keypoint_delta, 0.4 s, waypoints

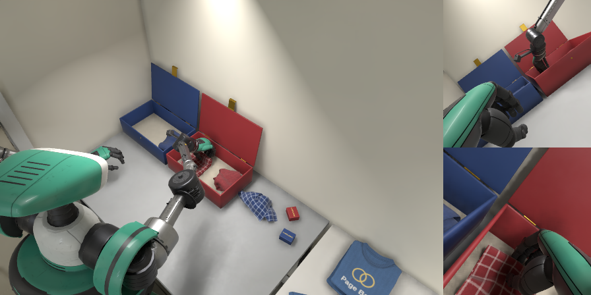R -98 1173 1064, 7 100 7, 68 -10 73, 25, tips 15 27 125, 21 66 125, 4 67 125, -12 67 122, -27 69 110. L -447 1098 947, 46 84 29, -67 54 -50, 20, tips 15 -29 124, 21 -64 126, 4 -65 125, -13 -65 122, -28 -66 109. Base. Camera 1205, -1 73 69, 100 1 0

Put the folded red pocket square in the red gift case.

R496498496512502514518492519t500500500i500500500m500500499r500500500l499499500 L500500500497502498503498502t500500501i500500500m500500499r500500500l500500500
